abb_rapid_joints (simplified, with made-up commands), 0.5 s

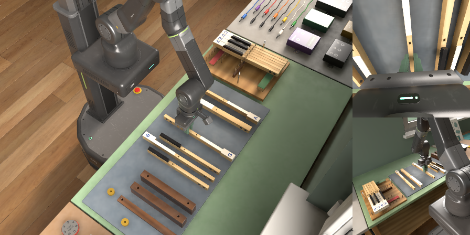R joints 7 46 99 0 36 -6, 492 -119 33, 0 0 -100, -2 -100 0, 12. Torso joints 405. Base. Camera 918 -766 1258, -33 45 -83, 81 59 -1
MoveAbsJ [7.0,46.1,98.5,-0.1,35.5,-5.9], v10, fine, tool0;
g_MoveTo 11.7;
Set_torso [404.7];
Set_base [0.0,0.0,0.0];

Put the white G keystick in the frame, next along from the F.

MoveAbsJ [6.9,42.7,98.4,-0.2,39.0,-5.8], v30, fine, tool0;
g_MoveTo 0.1;
